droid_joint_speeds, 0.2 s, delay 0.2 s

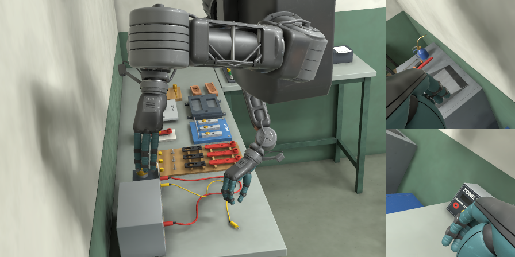R joints -34 54 -66 99 -96 -51 131, 43 -213 90, 22 13 -97, 92 30 25, 21, tips 15 29 124, 24 65 126, 6 65 125, -10 40 66. L joints 110 25 -113 132 -93 98 -2, 352 102 481, 7 -13 -99, -31 -94 11, 96, tips 15 12 123, 21 -106 124, 4 -106 125, -13 -107 122. Torso joints 666. Base. Camera 464 1209 1050, -19 -89 -42, -97 24 -7

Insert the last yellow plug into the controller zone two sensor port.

[0.13, -0.19, 0.14, -0.06, 0.62, 0.47, -0.50, 0.78, 0.000, 0.000, 0.000, 0.000, 0.000, 0.000, 0.000, 0.000, 0.000, 0.000, 0.000, 0.000, 0.00, 0.00, 0.00, 0.00, 0.00, 0.00, 0.00, 0.00, 0.000, 0.000, 0.000, 0.000, 0.000, 0.000, 0.000, 0.000, 0.000, 0.000, 0.000, 0.000, 0.000, 0.000, 0.000, 0.00]
